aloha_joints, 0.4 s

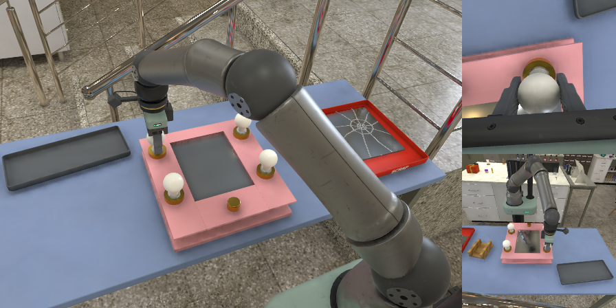R joints -38 48 -23 76 20 60 109, 607 265 966, 0 0 -100, 99 -11 0, 46. Torso joints 559. Base. Camera -72 414 1626, 62 -34 -71, -41 -91 8
[-0.669, 0.840, -0.396, 1.318, 0.342, 1.053, 1.903, 0.42, 0.559, 0.000, 0.000, 0.000]

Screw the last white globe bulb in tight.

[-0.722, 0.857, -0.489, 1.322, 0.425, 1.065, 2.298, 0.54, 0.559, 0.000, 0.000, 0.000]
